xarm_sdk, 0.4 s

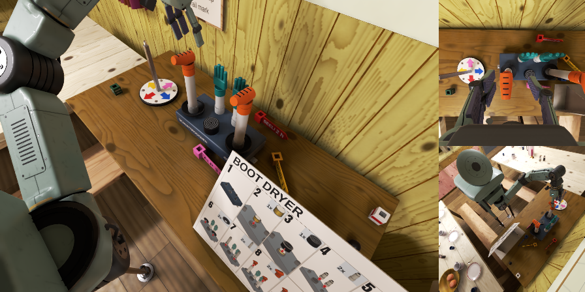R 706 263 359, 25 -2 -97, -1 -100 1, 64. Base. Camera 356 -188 647, 41 39 -82, 70 -71 2
arm.set_servo_cartesian([706.0, 262.7, 358.6, 179.2, -14.7, -0.1])
arm.set_gripper_position(455)
base.move(0.0, 0.0, 0.0)

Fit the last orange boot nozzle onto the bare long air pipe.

arm.set_servo_cartesian([730.5, 173.4, 368.6, 186.6, -26.1, -2.6])
arm.set_gripper_position(574)
base.move(0.1, 0.0, 0.0)
